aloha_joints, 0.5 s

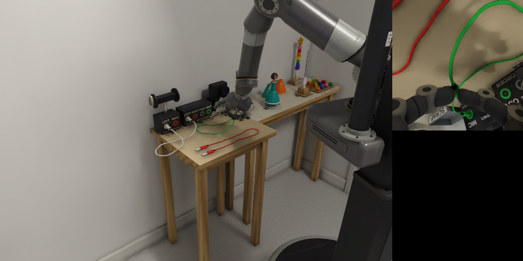R joints -62 49 -35 119 -28 -8 19, 591 235 62, 53 -3 -85, 47 84 27, 3, tips 0 -16 160, 30 95 176, 0 10 159, -30 95 176. Torso joints 791. Camera -629 768 703, 85 -24 -47, -29 -96 -4
[-1.091, 0.859, -0.609, 2.071, -0.495, -0.135, 0.338, 0.02, 0.000, -0.016, 0.160, 0.030, 0.095, 0.176, 0.000, 0.010, 0.159, -0.030, 0.095, 0.176, 0.791]

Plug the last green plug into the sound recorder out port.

[-0.877, 0.868, -0.548, 2.065, -0.577, -0.571, 0.279, 0.00, 0.000, 0.009, 0.140, 0.030, 0.095, 0.177, 0.000, -0.021, 0.135, -0.030, 0.095, 0.176, 0.790]
